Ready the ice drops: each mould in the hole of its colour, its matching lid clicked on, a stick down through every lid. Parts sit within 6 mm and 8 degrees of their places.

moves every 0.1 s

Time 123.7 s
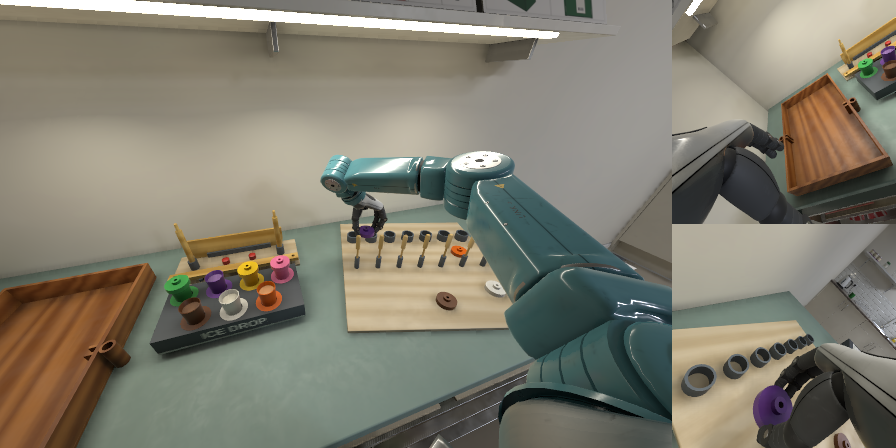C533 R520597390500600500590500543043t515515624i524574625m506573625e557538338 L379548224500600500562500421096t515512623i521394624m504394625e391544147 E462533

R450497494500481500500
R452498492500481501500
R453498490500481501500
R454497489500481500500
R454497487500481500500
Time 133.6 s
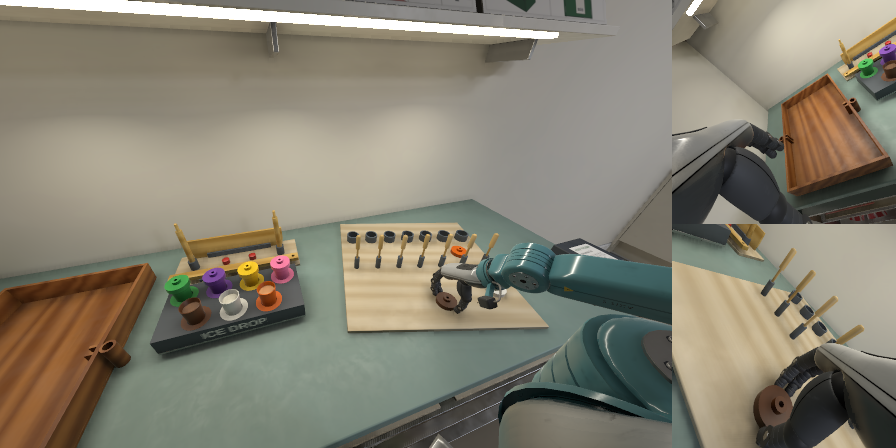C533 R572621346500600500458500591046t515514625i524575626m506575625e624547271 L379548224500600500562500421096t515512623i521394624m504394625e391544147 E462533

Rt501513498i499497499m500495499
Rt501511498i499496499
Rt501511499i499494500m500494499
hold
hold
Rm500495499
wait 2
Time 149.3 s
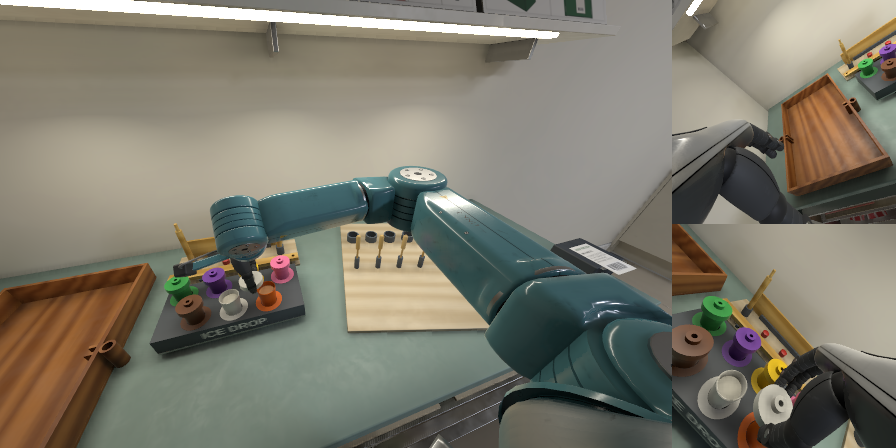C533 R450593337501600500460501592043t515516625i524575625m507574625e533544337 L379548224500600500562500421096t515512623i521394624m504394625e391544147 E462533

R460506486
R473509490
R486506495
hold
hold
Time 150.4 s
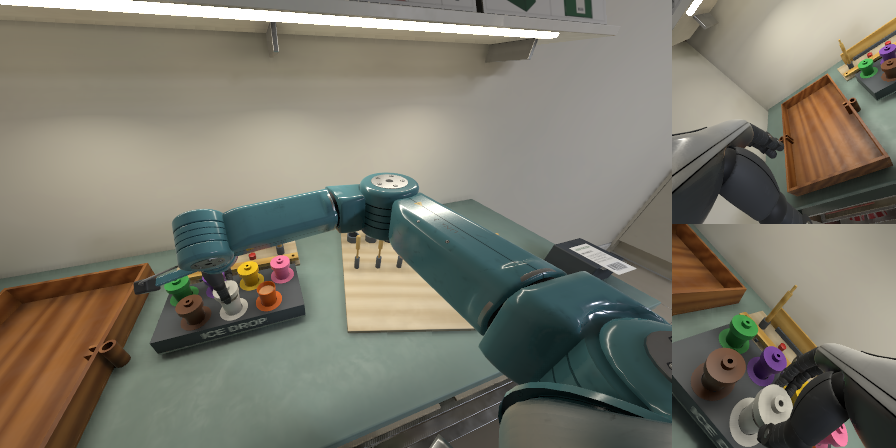C533 R440597333500600500457500590043t515516625i524575625m507574625e521546333 L379548224500600500562500421096t515512623i521394624m504394625e391544147 E462533

R500511501t502511498
R500509500
R500507500
R500505500
R500503500
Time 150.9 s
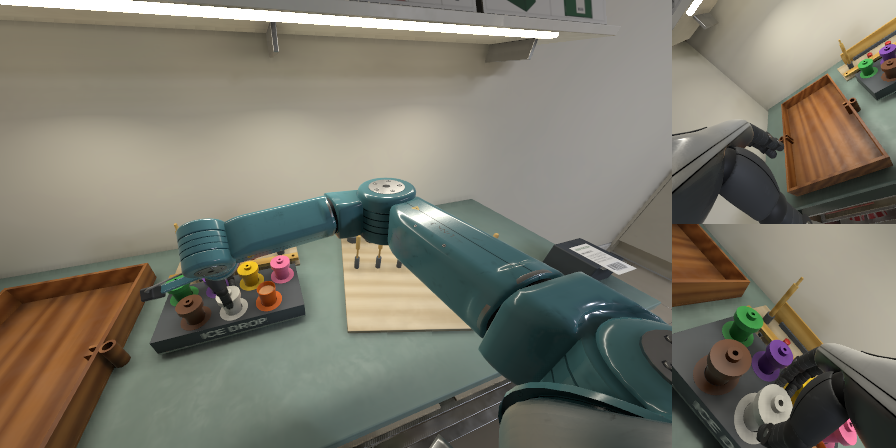C533 R440601333501600499457502590043t516516624i524575625m507574625e520548333 L379548224500600500562500421096t515512623i521394624m504394625e391544147 E462533

hold
hold
R500503500t500517497i499491498m499492498
R500506500t501524495i498488498m499489497
R501508500t501525495
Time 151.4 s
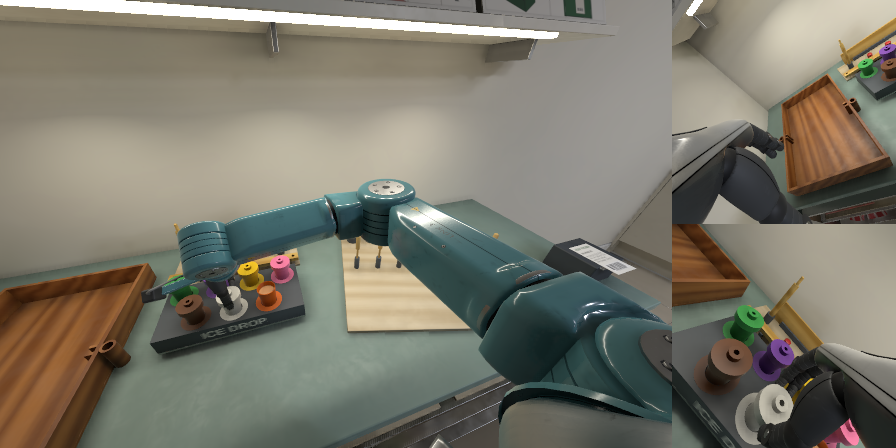C533 R440602334501600499457501590042t515517624i524574625m506573625e520548333 L379548224500600500562500421096t515512623i521394624m504394625e391544147 E462533

R501510500i499487498m500489497
hold
hold
R501504500t501519496i499491498m500492498
R501500500t500507499i499497499m500497499
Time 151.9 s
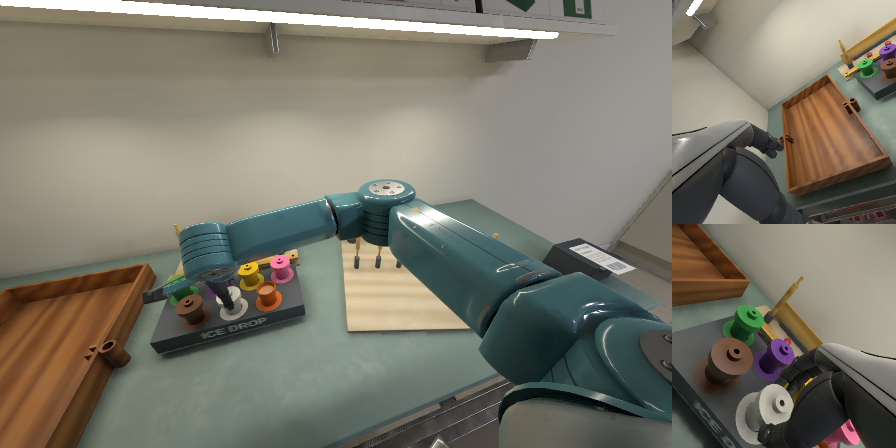C533 R440602334501600499457501590042t515516624i524574625m506573625e521549333 L379548224500600500562500421096t515512623i521394624m504394625e391544147 E462533

Rt500499500i500501500m500501500
R500501500t500499500i500501500m500501500
Rt500499500i500502500m500502500
Rt500498500i500502500m500502500
Rt500495500i500507500m500507500
Rt500493500i500509500m500509500
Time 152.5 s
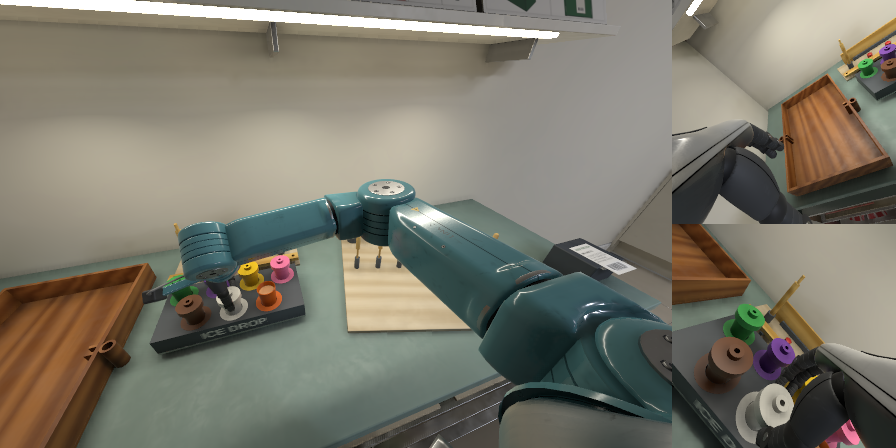C533 R440602333501600499457502590051t515512624i524578625m506578625e521548333 L379548224500600500562500421096t515512623i521394624m504394625e391544147 E462533

Rt500496500i500507500
hold
hold
R501489500m500501500
R504480501
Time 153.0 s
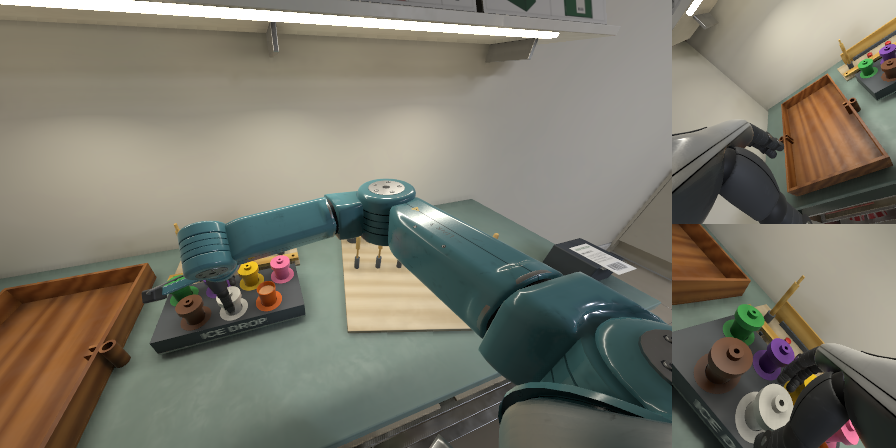C533 R440601333501600499457502590062t515508624i524585625m506585625e521548333 L379548224500600500562500421096t515512623i521394624m504394625e391544147 E462533

R514479505500501500500
R526483510500502500500
R539486515500505500500
R547488518500509500500
R550490519500512500500
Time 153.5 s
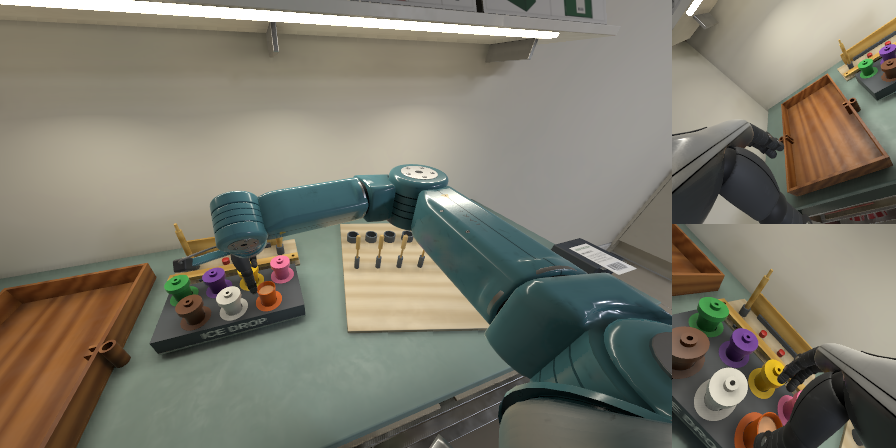C533 R456592339501600499464501593062t515508624i524585625m506585625e535543337 L379548224500600500562500421096t515512623i521394624m504394625e391544147 E462533

R551491519500513499500
R551492519500515499500
R551493520500516499500
R551493520500517500500
R551493519500518500500
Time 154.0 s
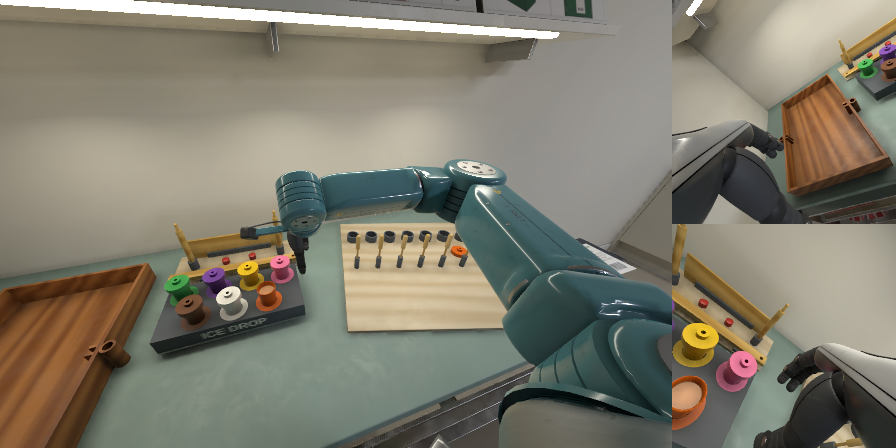C533 R483587350500600499491501600062t515508624i524585625m506585625e557542338 L379548224500600500562500421096t515512623i521394624m504394625e391544147 E462533

R550494518500519499500
R548495518500519499500
R547495518500518499500
R546495518500518499500
R545495517500519499500
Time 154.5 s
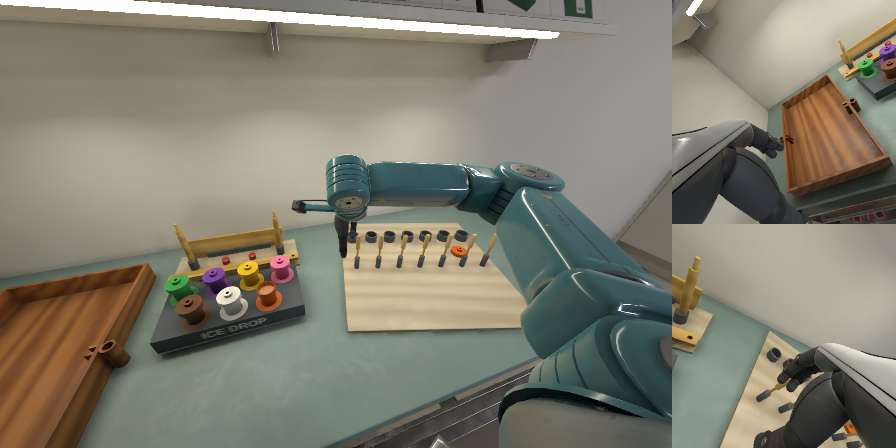C533 R509584359500600499525501597062t515508624i524585625m506585625e575542334 L379548224500600500562500421096t515512623i521394624m504394625e391544147 E462533

R545495517500519500500
R544495517500519500500
R544496517500519499500
R544497517500518499500
R544497517501518500500
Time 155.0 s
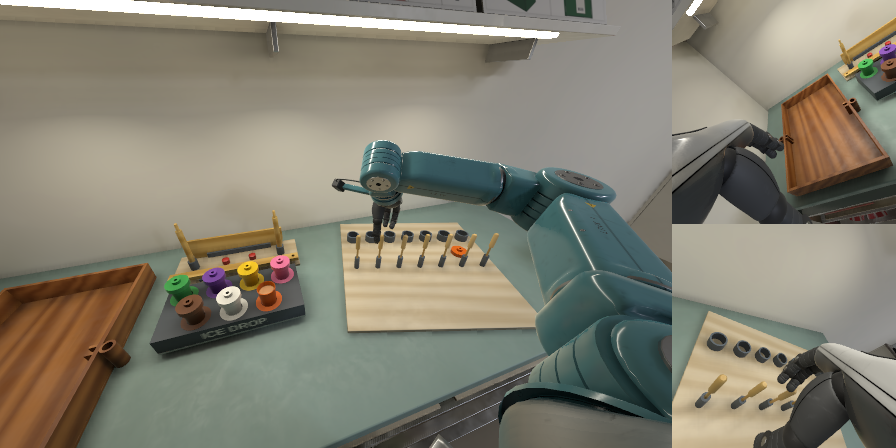C533 R532582369500600499556501583062t515508624i524585625m506585625e588543328 L379548224500600500562500421096t515512623i521394624m504394625e391544147 E462533

R544498516501519500500
R545499516500519499500
R545500517500519499500
R546502518500518499500
R548503518501518500500
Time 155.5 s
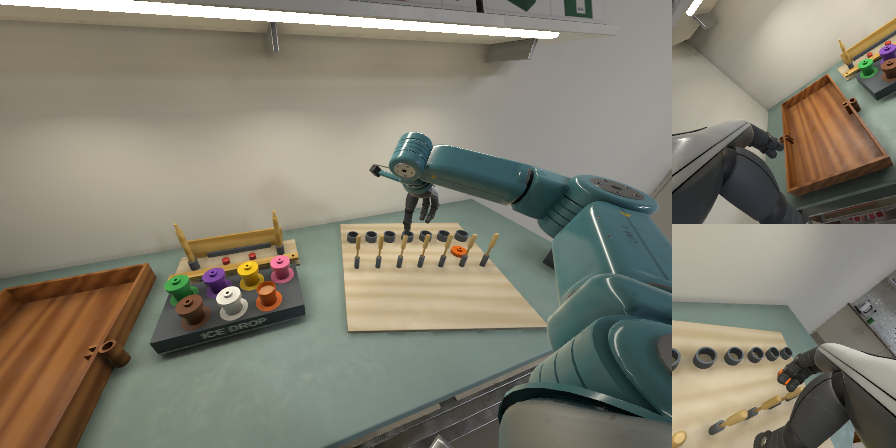C533 R556582378500600499581501558062t515508624i524585625m506585625e596544323 L379548224500600500562500421096t515512623i521394624m504394625e391544147 E462533

R549505518501519500500
R549508518501519499500
R549511519500518499500
R549516519500516500500
R548520518501515500500
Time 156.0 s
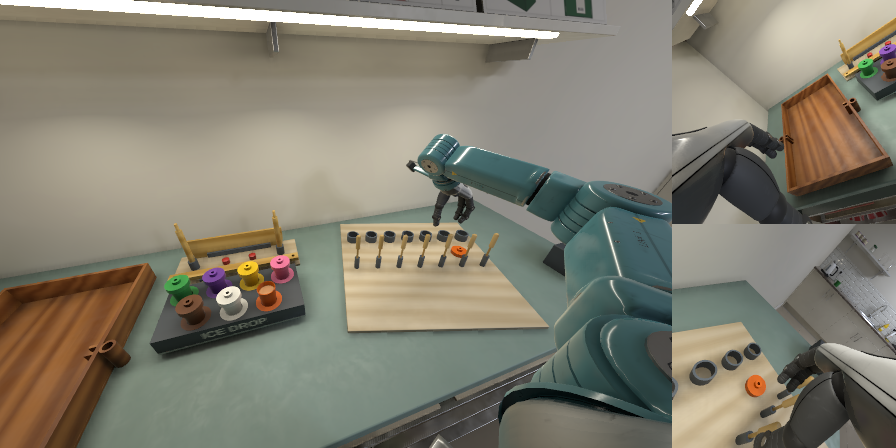C533 R582587388499600499596501529062t515508624i524585625m506585625e599545320 L379548224500600500562500421096t515512623i521394624m504394625e391544147 E462533

R544527516501514499500
R539534515501513499500
R530541512501511499500e491504509
R522545509501509499500
R512540506501505500500
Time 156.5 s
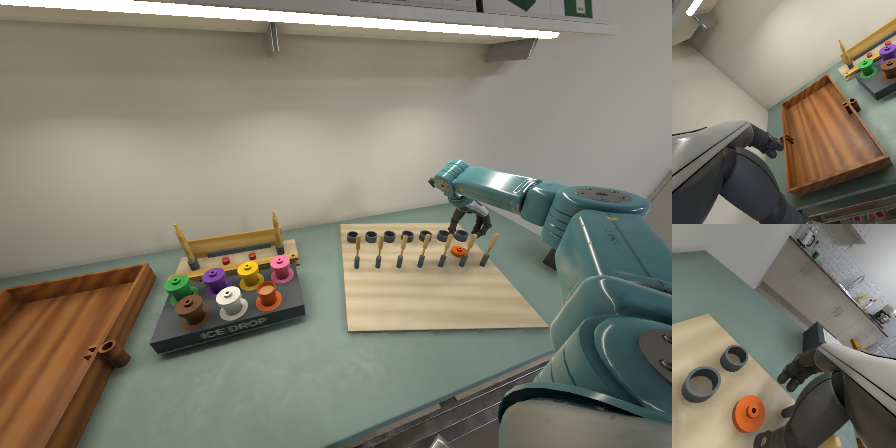C533 R600603394500600499600500508062t515508624i524585625m506585625e595547323 L379548224500600500562500421096t515512623i521394624m504394625e391544147 E462533

R506533502
R502519501
hold
hold
hold
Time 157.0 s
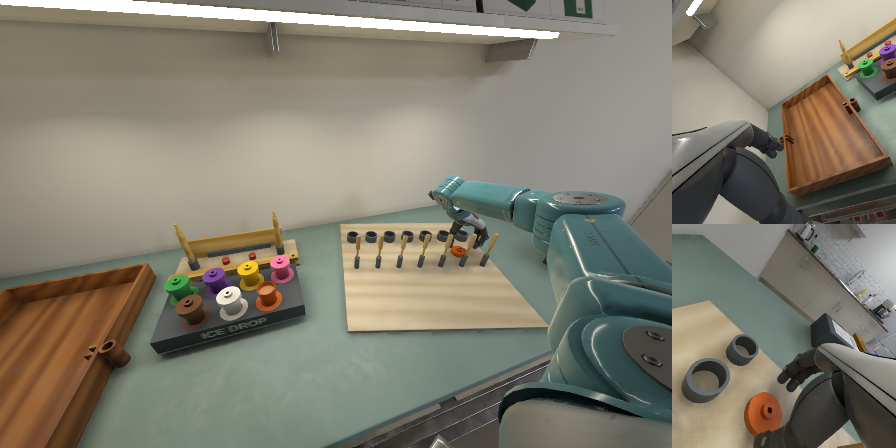C533 R603614395500600500600500505062t515508624i524585625m506585625e593549324 L379548224500600500562500421096t515512623i521394624m504394625e391544147 E462533

R499507500t500504500i500496500m500498500
R499513499t500506500i500494500m500495500
R500515499
R500512500t500505500i500495500m500496500
R500508500t500504500i500495500m500496500
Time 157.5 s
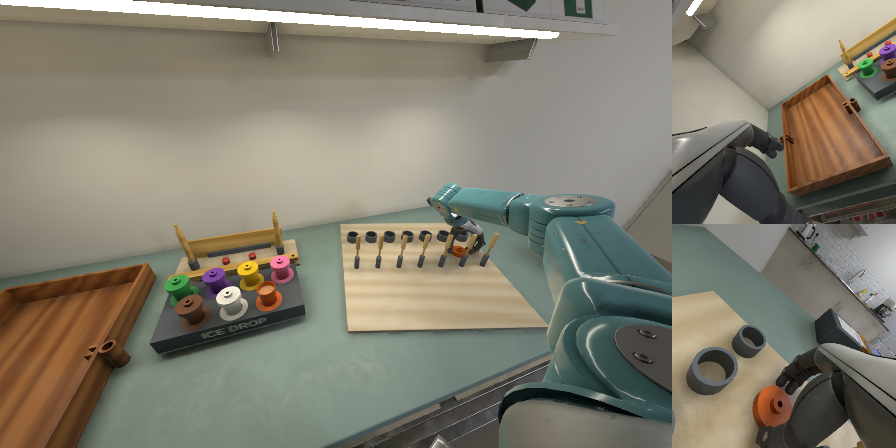C533 R603620395500600500600500505049t515515624i524578625m506580625e592551325 L379548224500600500562500421096t515512623i521394624m504394625e391544147 E462533

R500504500t500504500i500495500m500496500
Rt500504500i500495500m500496500
R500501500t500499500i500501500m500496500
Rm500496500
Rt501503500i499499500m501500500
Rt501508499i499496500m500499500
Rt501512499i499494500m500498500
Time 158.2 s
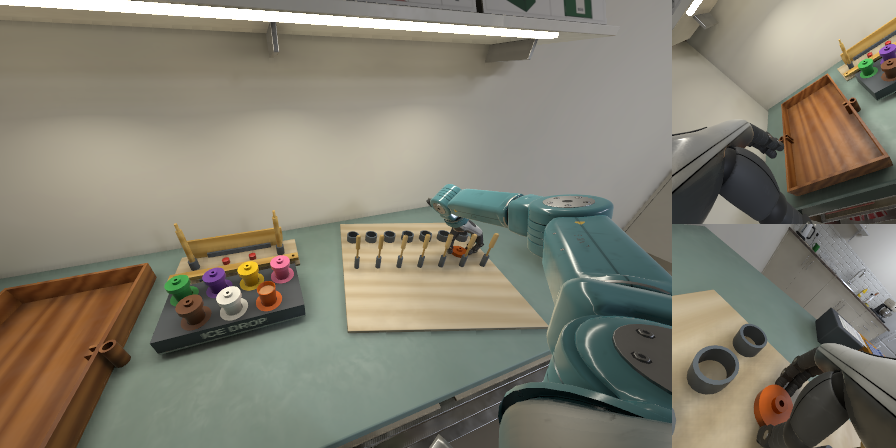C533 R603621395500600500600500505045t515516624i524576625m507576625e592551325 L379548224500600500562500421096t515512623i521394624m504394625e391544147 E462533

Rm500496499
Rt500511499i500493499m500495499
hold
hold
hold
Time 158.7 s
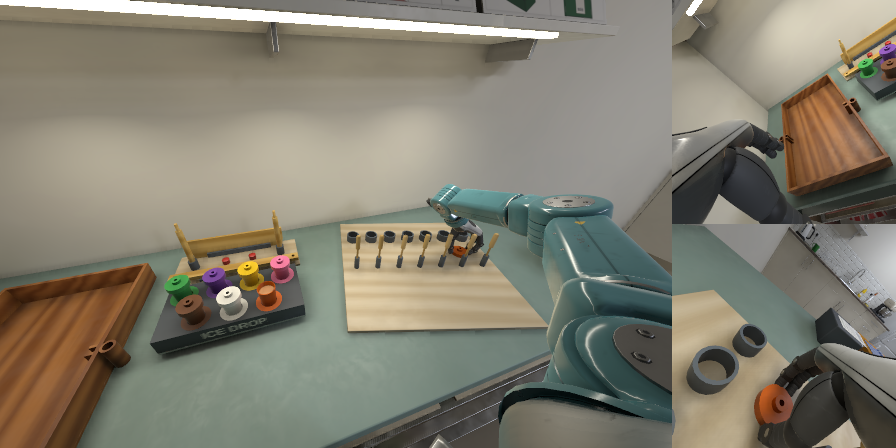C533 R603621395500600500600500505043t515517624i524575625m506576625e592551325 L379548224500600500562500421096t515512623i521394624m504394625e391544147 E462533

R499487500
R497471500
R492457499500499500500
R484452497500497500500
R474454496500495500500
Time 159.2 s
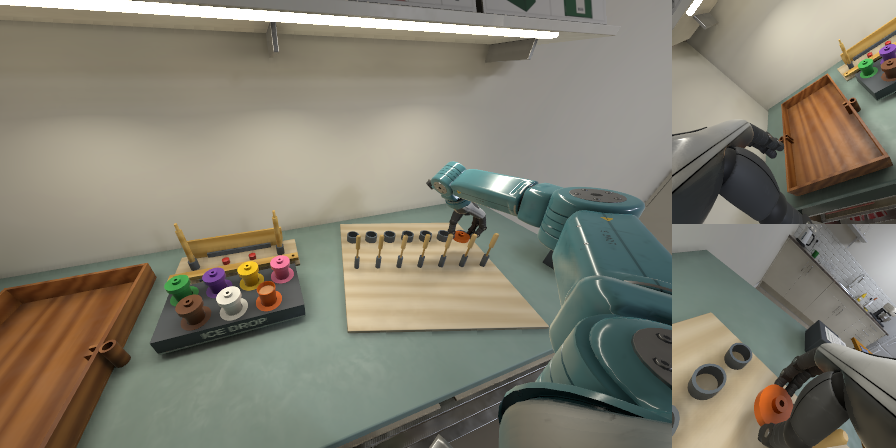C533 R598602394500600500600500508043t514517624i524575625m506576625e595547323 L379548224500600500562500421096t515512623i521394624m504394625e391544147 E462533

R464460495500495500500
R456468494499494500500
R450477493499493500500
R447485493499493500500
R446491492499492500500e483495511
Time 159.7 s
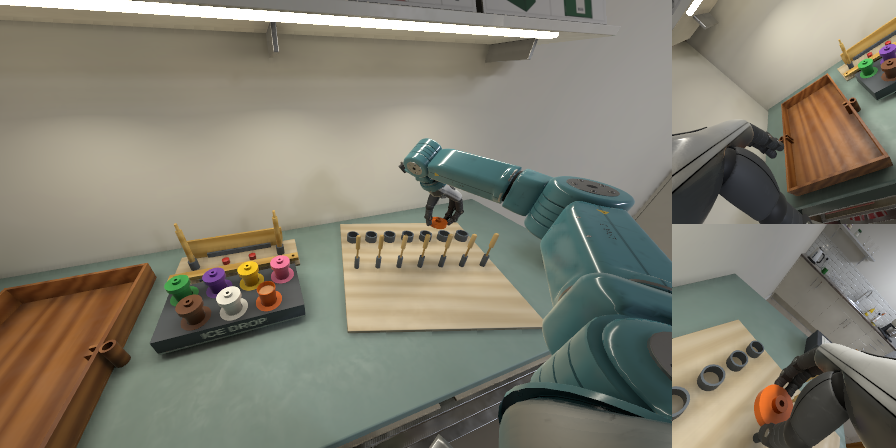C533 R573589391500600500598500520043t514517624i524575625m506576625e591545326 L379548224500600500562500421096t515512623i521394624m504394625e391544147 E462533

R445495492500492500500t502511498e482494511
R445497491500491500500
R445498490499491500500
R446498489499491501500
R446499486500491501500e474494511
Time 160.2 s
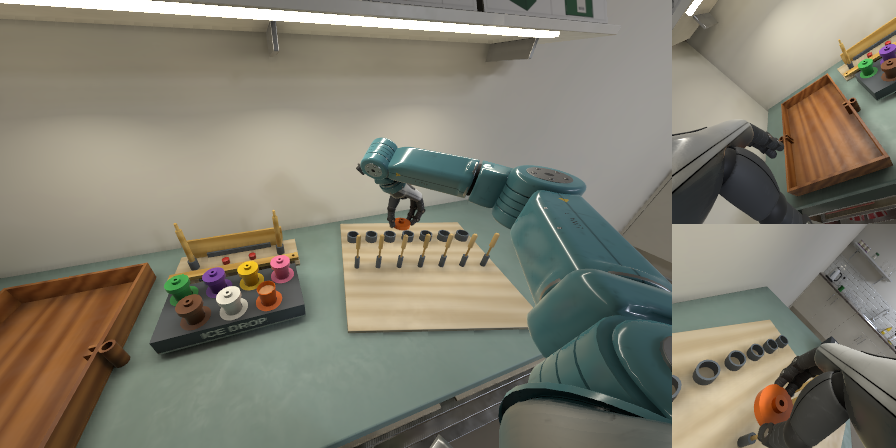C533 R544587385500600500593500536043t515517624i525575625m506576625e580542332 L379548224500600500562500421096t515512623i521394624m504394625e391544147 E462533

R446499484500490500500e472489510
R447499483500490500500e471489509
R448499481500491500500e470491508
R448499479499491501500e468489507
R449498477499491500500e465484505
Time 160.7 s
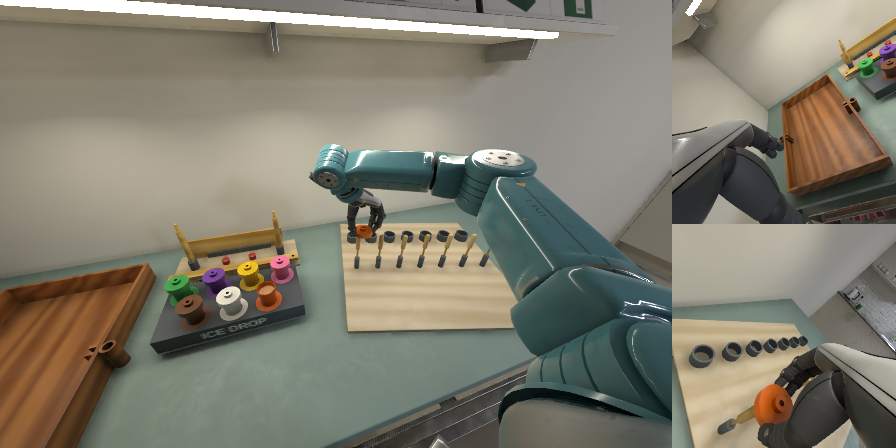C533 R516587375500600500586500551043t515517624i525575625m506576625e564537337 L379548224500600500562500421096t515512623i521394624m504394625e391544147 E462533

R450498475500491500500e464478502
R451498474500491501500e463475499
R453498472500491501500e462474496
R453498471500492500500e459473492 Le500501499
R453499470499492500500e458479490
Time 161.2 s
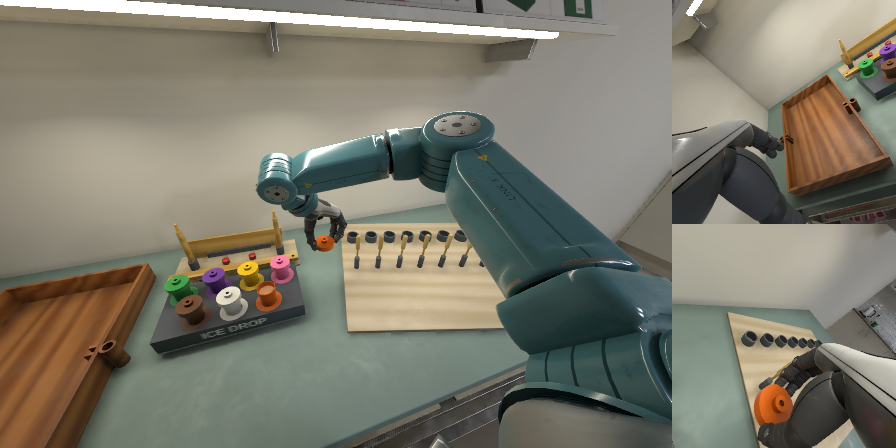C533 R493586362500600501577499563043t515517624i525575625m506576625e543525335 L379548224500600500562500421096t515512623i521394624m504394625e391544147 E462533

R454500470499493500500e458489490
R454502469500493501500e459492488
R454505469500494501500e458493485
R455509470500495500500e457498484
R459515472499496500500
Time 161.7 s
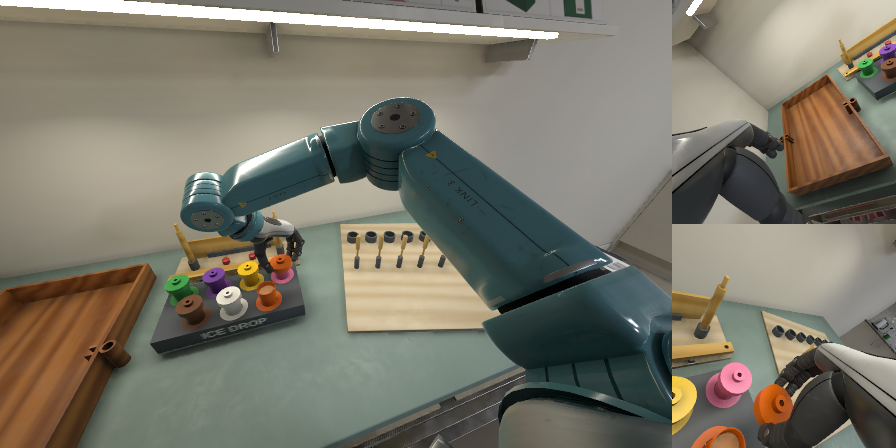C533 R468588346500600500569499572043t515517624i525575625m506576625e520520328 L379548224500600500562500421096t515512623i521394624m504394625e391544147 E462533

R470521480
R482523488500499501500
R492515495
hold
hold
hold
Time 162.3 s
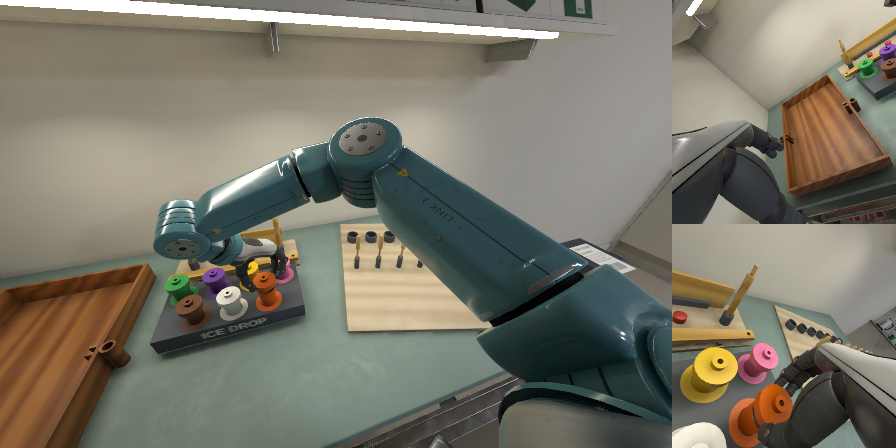C533 R459596339500600500568500573043t515517624i525575625m506576625e510526325 L379548224500600500562500421096t515512623i521394624m504394625e391544147 E462533

R500505499499500500500
R500509499498499499500
R500510500
R500509500500500500500
R500507500
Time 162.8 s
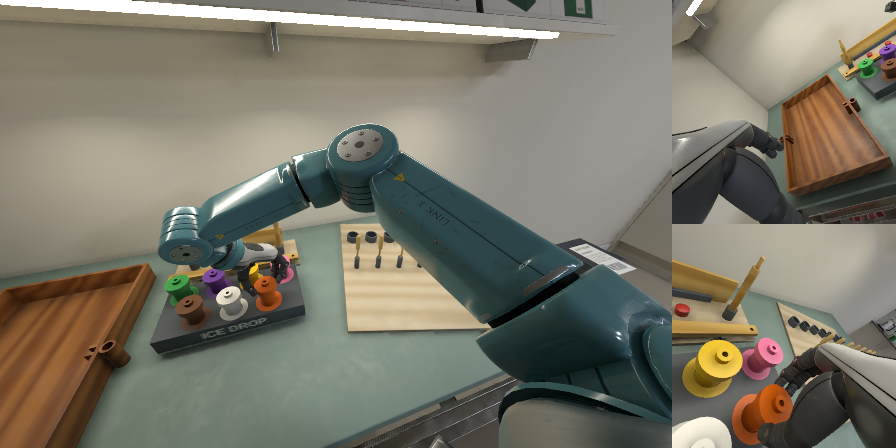C533 R459600339501600498567501574043t515517624i525575625m506576625e510528325 L379548224500600500562500421096t515512623i521394624m504394625e391544147 E462533

R500506500
hold
hold
hold
R500503500t502517498i499491499m499492498
R500506500t502523495i498487497m499489496
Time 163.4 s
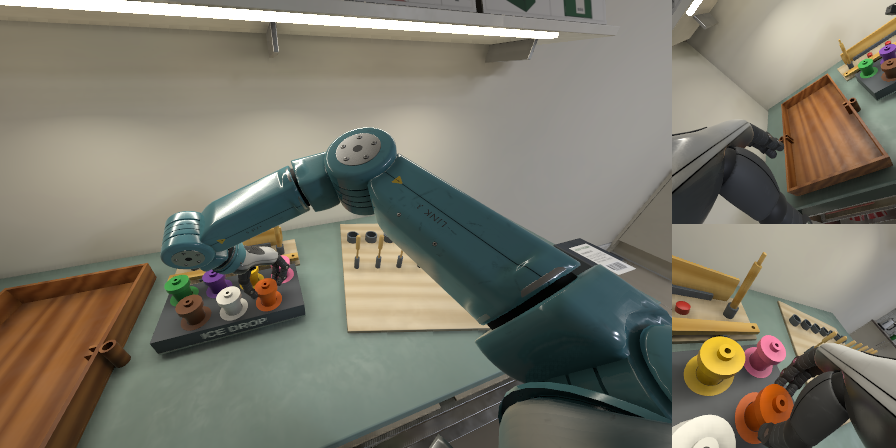C533 R459602339500600499567501574042t515517624i525575625m506575625e509529325 L379548224500600500562500421096t515512623i521394624m504394625e391544147 E462533

R500508500t502524495
R500510500t502525494i498487497m500489497
hold
Ri499487498
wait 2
R500503500t501513498i499493499m500495499
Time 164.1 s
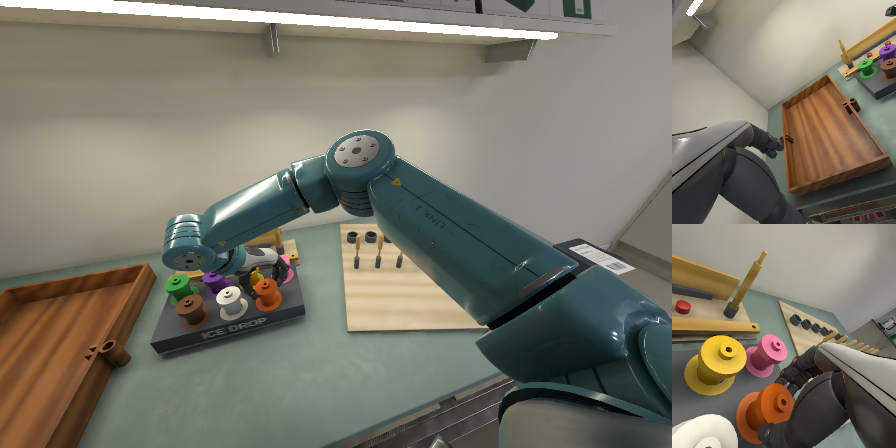C533 R459603340500600499568501574041t515518624i525574625m506574624e509529326 L379548224500600500562500421096t515512623i521394624m504394625e391544147 E462533

R500500500t500499500i499500500m500499500
R500500500i500501500m500501500
Rt500499500i500502500m500501500
Rt500499500i500502500m500502500
Rt500498500i500502500m500502500
R500500500t500492500i500508500m500509500
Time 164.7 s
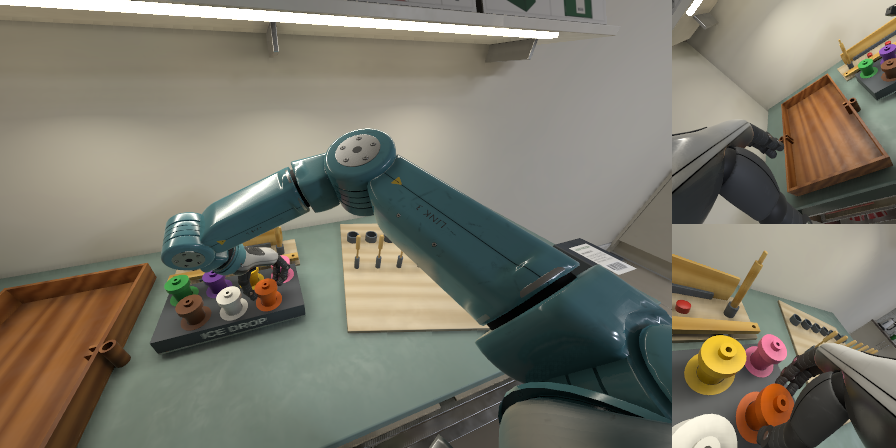C533 R459602339500600499567501574048t515514624i524577625m506577624e509529325 L379548224500600500562500421096t515512623i521394624m504394625e391544147 E462533

Rt500494500
Rm501506501
Rt501503500i499498500m501500501
R501490501t501509500i499491500m500492500
R502476501t500513500i499487500m500488500
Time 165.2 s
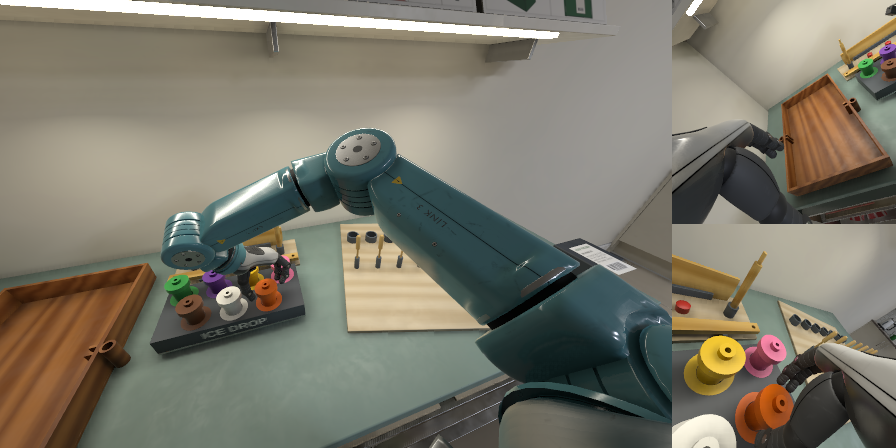C533 R459601339500600499568501574054t515512624i524581625m506582625e510528325 L379548224500600500562500421096t515512623i521394624m504394625e391544147 E462533

R510468507500499500500t500512500i500489500m500488500
R522468515500497500500t500503500i500499500m500499500
R533474523500495500500t500498500i501500500m500499500
R539482527500493500500t500502500i500498500m500497500
R542489529500491500500t501507499i500496499m500495499
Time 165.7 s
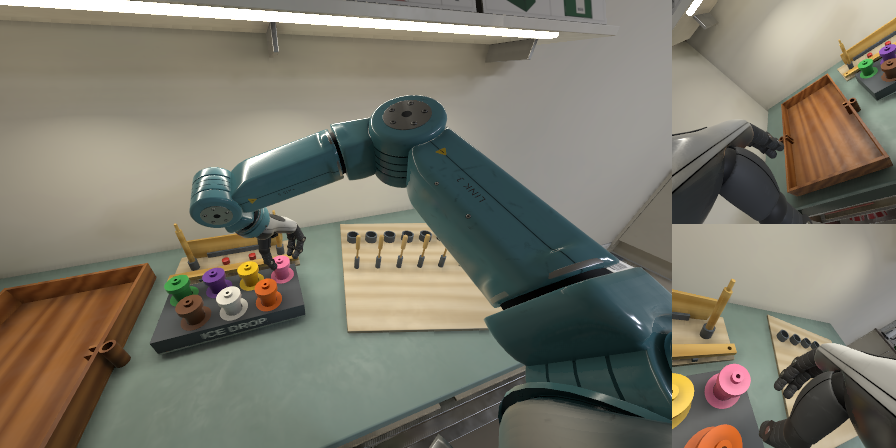C533 R472586348500600499562501578037t515520624i524572625m506573625e526519330 L379548224500600500562500421096t515512623i521394624m504394625e391544147 E462533

R544493529500489500500t500501500i499500500m500499500e552494510
R544496529500488500500t500501500i500499500m500499500e552495506
R544498530501488500500t500509498i500496499m500496499
R544500530501488500500t500501500i500499500m500499500
R544501530500489500500t500498501
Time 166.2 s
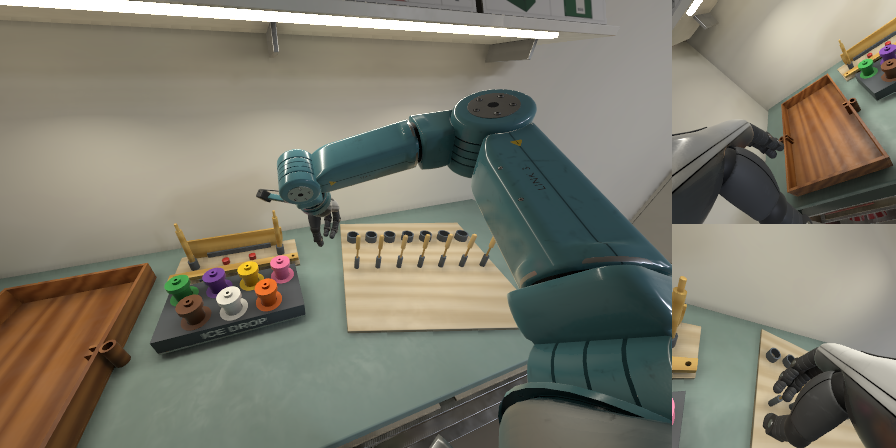C533 R495584364500600500544500590024t515529623i524568624m506568624e555518333 L379548224500600500562500421096t515512623i521394624m504394625e391544147 E462533

R543502529500491500500i500502501e549519498
R542504529501493500500e545522496
R535508524
R525511517
R514510509500500499500
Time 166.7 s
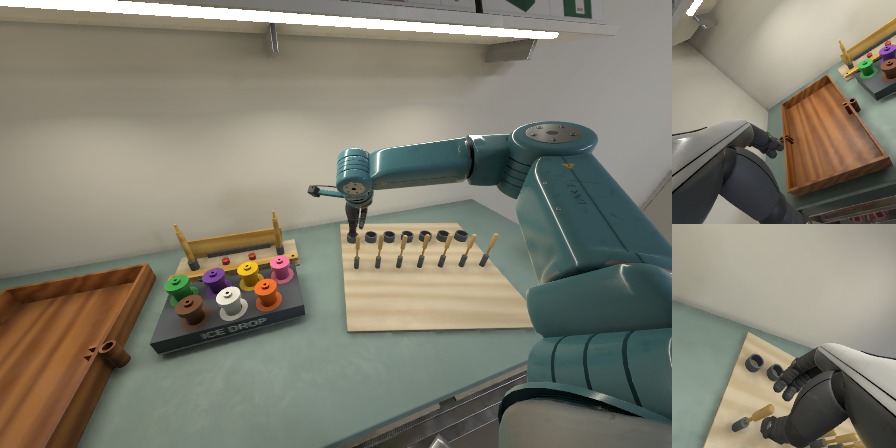C533 R514587377500600500534500594031t515524625i524570625m506570625e575527332 L379548224500600500562500421096t515512623i521394624m504394625e391544147 E462533

R506505504
R501501501
hold
hold
hold
R500507500t500506500i500496500m500497501
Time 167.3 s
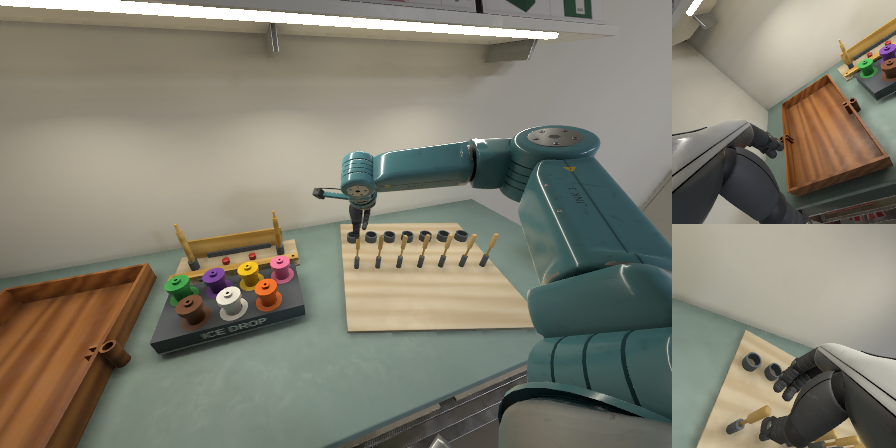C533 R516589378500600500534500594031t515524625i524570625m506570625e576528331 L379548224500600500562500421096t515512623i521394624m504394625e391544147 E462533

R500514500t500507500i500495500m500496501
R500517500t500506500i500495500m500495500
R500515500t500505500i500495500m500494500
R500514499t500505500i500495500m500494500
R500511500t500505500i500495500m500494500
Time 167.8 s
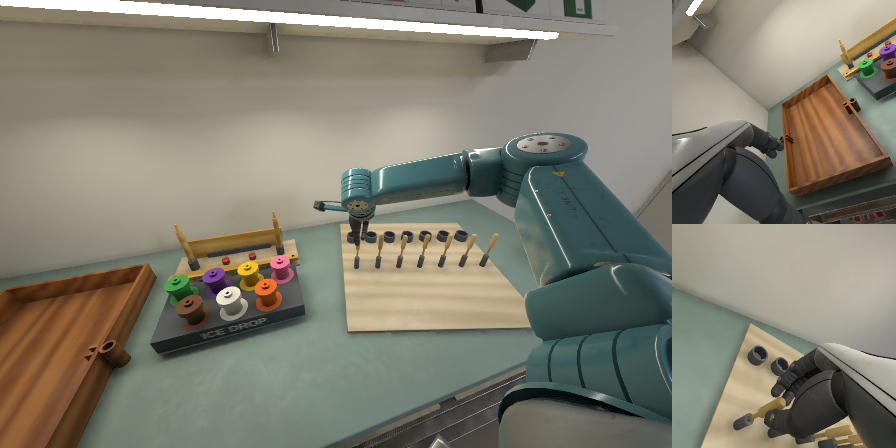C533 R516596378500600500534500594014t515533625i524562625m506562626e575531332 L379548224500600500562500421096t515512623i521394624m504394625e391544147 E462533

R500506500t500505500i500495500m500494500
R500502500t500505500i500495500m500494500
Ri500494500m500494500
Rt500503499i500498499m500498499
Rt500508497i499497498m500498498
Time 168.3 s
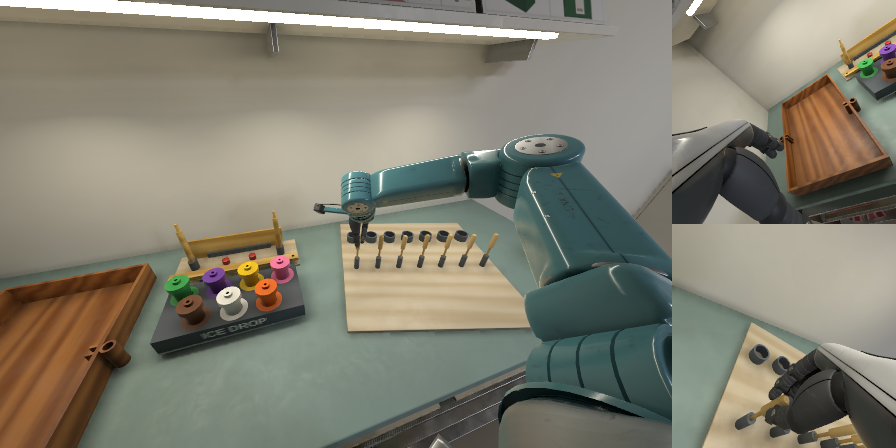C533 R516598378500600500534500594006t515536625i524557626m506556626e575531333 L379548224500600500562500421096t515512623i521394624m504394625e391544147 E462533

Rt501512495i499496498m500497497
Rt501512495m500496497
Rt501511496
Rt501510497i498494498m499495498
hold
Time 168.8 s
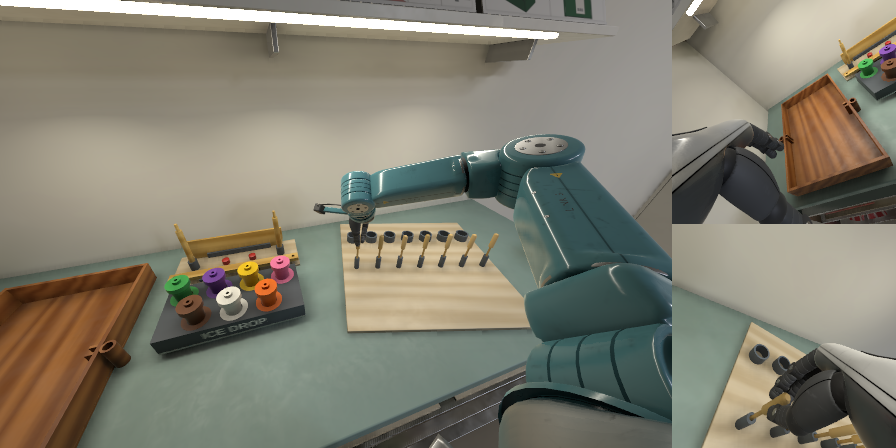C533 R516598378500600500534500594004t515538624i524558626m506556625e575531333 L379548224500600500562500421096t515512623i521394624m504394625e391544147 E462533

hold
Rm500496498
hold
hold
hold
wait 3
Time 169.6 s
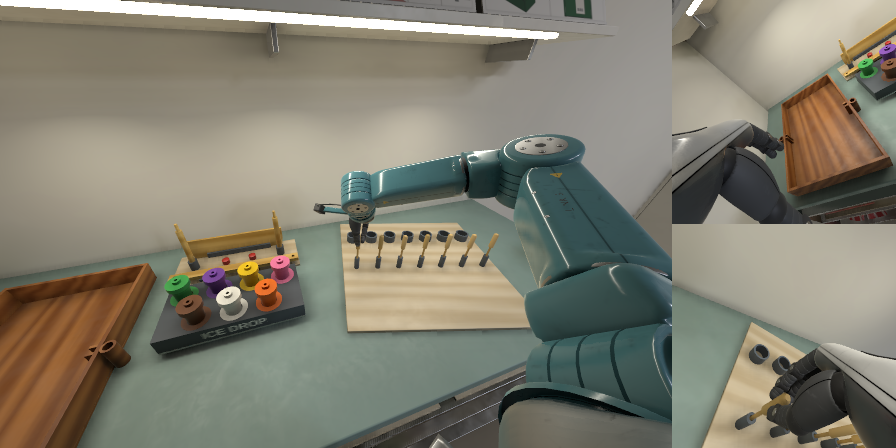C533 R516598378500600500534500594004t515538624i524558626m506556625e575531333 L379548224500600500562500421096t515512623i521394624m504394625e391544147 E462533

R500489500
R500478500
R500473500
R499472500
R493468498500499500500
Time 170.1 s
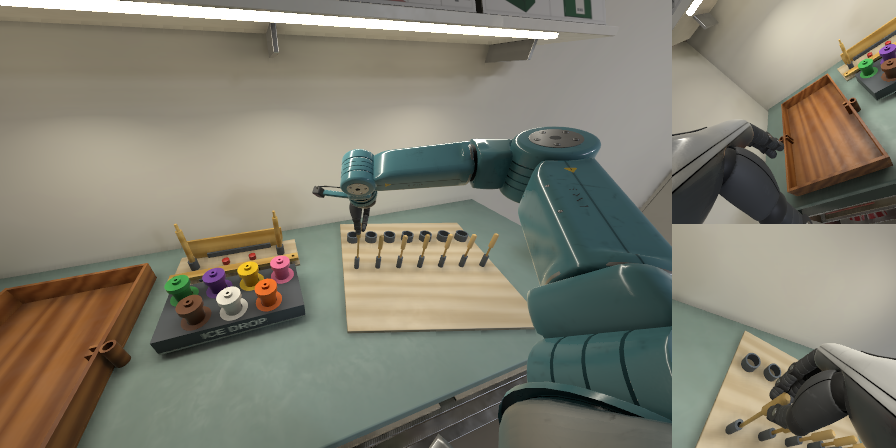C533 R515586378500600500534500594004t515538624i524558626m506556625e576528331 L379548224500600500562500421096t515512623i521394624m504394625e391544147 E462533

R485463495500498500500
R473465491500494500500
R462470488500490500500
R455476486500487500500
R452481485500485500500
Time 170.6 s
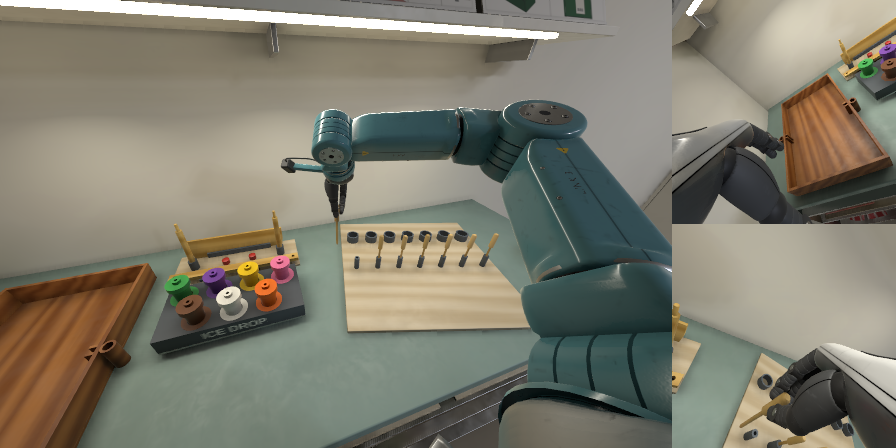C533 R500571373500600500521500598004t515538624i524558626m506556625e567521332 L379548224500600500562500421096t515512623i521394624m504394625e391544147 E462533

R450487484500484500500e468486501
R450490484500483500500e469488500
R451492484500482500500e469492500
R453494485500481501500e472496500
R454496485500481501500e473497499
